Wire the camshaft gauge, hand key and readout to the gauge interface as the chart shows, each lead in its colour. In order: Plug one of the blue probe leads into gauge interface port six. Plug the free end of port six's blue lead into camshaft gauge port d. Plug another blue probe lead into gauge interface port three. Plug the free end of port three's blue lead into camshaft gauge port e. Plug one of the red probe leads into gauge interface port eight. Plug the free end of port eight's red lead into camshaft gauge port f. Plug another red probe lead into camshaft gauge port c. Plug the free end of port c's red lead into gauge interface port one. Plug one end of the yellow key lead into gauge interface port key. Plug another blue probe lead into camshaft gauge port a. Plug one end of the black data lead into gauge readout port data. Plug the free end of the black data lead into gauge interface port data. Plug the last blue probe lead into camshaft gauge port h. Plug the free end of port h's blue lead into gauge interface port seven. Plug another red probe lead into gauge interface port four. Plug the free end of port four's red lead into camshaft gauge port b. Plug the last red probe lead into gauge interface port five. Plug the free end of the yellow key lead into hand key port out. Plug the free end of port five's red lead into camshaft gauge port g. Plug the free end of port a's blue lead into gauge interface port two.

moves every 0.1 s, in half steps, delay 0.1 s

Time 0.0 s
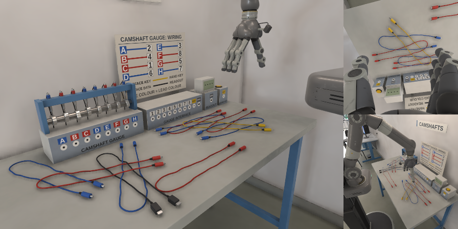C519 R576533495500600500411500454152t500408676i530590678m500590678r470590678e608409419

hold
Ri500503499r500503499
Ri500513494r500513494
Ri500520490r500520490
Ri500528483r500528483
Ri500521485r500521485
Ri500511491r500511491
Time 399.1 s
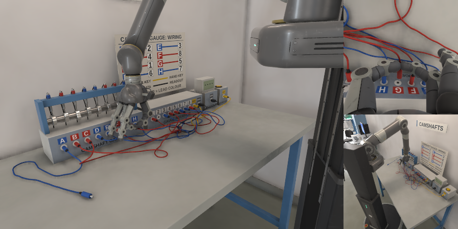C519 R461586458500600491431493428000t500488659i530596676m500508661r470598675e514434463

R494514506501500502500
R499504503
R501498502501500502500
hold
R501500502
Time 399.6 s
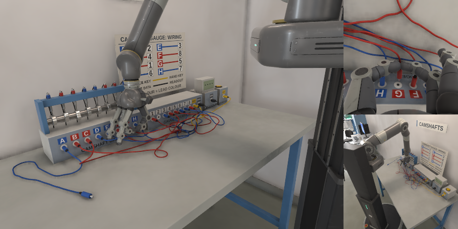C519 R459590460499600491432493427000t500488659i530596676m500508661r470598675e513438464

R498502505
R492504513
R489504517
R490504514
R490502514
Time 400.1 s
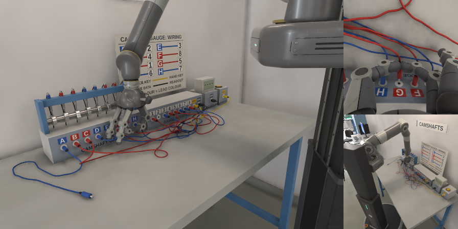C519 R458591461499600491432493427000t500488659i530596676m500508661r470600674e513439465

R488500515
R489500517
R495504510
R496502508
R494498506
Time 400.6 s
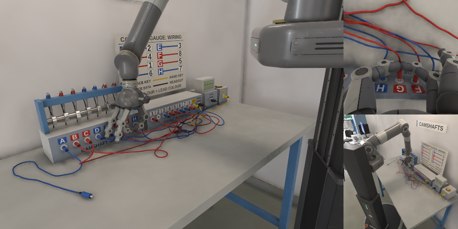C519 R457590463499600491432493427000t500488659i530596676m500508661r470601674e513440465

R493494504
R491492503
R490492501
hold
hold
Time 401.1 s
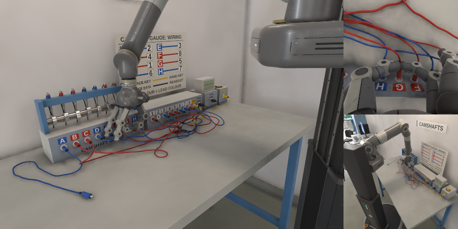C519 R456589463499600491432493427000t500488659i530596676m500508661r470600675e513440465

R494496502
hold
R492496503503500503500
R492496503507500508500
R491494503510500511500
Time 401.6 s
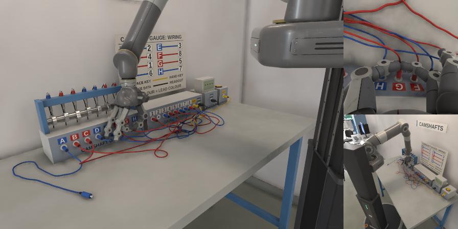C519 R456589463499600492431493428000t500488659i530596676m500508661r470599675e513439465

R489494506510500509500
R486494509507500508500
R484496516
R482494521
R479494524
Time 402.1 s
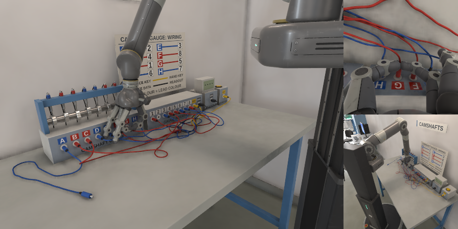C519 R455589463493600497431493428000t500487659i530596676m500508661r470598675e511436461

R483496518
hold
R486496513
R492496509
R495496504
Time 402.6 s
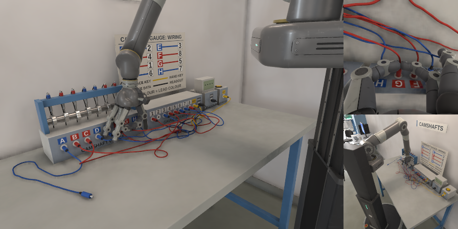C519 R454589464493600497431493428000t500487659i530595676m500508661r470598675e511437462

R498496501
R499496498
hold
hold
Rt500508494i500502499m500488492r500501499
R497498499t500502496i500514492m500497495r500512493
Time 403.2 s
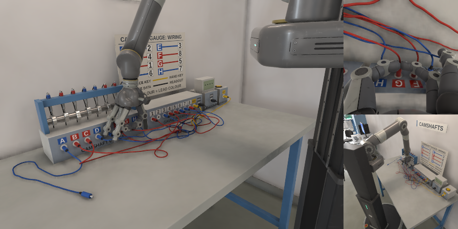C519 R455589464492600498432493427000t500487660i530595676m500508661r470598675e511436461

Rt500495499i500517490m500506498r500521487
R499496498t500493499i500525483m500509499r500522485
R499490498t500493500m500510501r500519486
R500484494t500494500i500512491m500506501r500517485
R514476487t500498500m500502500r500506495
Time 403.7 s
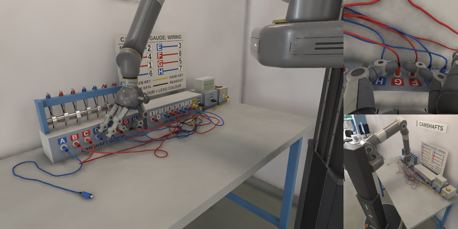C519 R454587464492600498432493427013t500481658i530622659m500517660r470621661e511435461

R526466472r500504496
R543464452499502498500r500503497
R553470431499510498500t500501500i500501499r500501499
R541478421499536498500
R518486422499562498500
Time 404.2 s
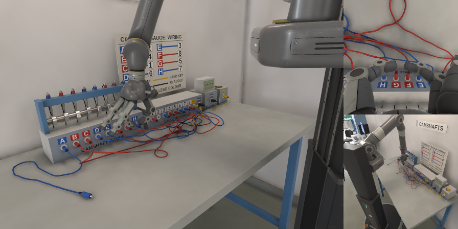C519 R464579451492600498427493432015t500480658i530623658m500518660r470625656e513423453

R499494429501574496500i500502498
R486498435501576496500
R480498441499578496500
R476498443499578498500
R472500444499578498500
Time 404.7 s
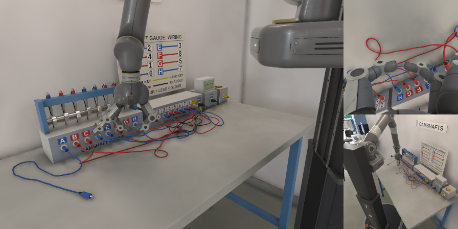C519 R462578433495600503400495498014t500480658i530623659m500518660r470625657e502416428

R469502441497578499500
R470502443497576499500
R470500445497576499500
R472500444497578499500
R472502444497578499500
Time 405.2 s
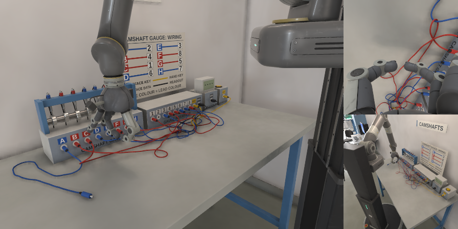C519 R454578417499600503426497567014t500480658i530623659m500518660r470625657e495419408

R470502445498578501500
R470500445498576501500e493514441
R472500444498576501500e495514442
R473502446498578501500
R470504443499578503500
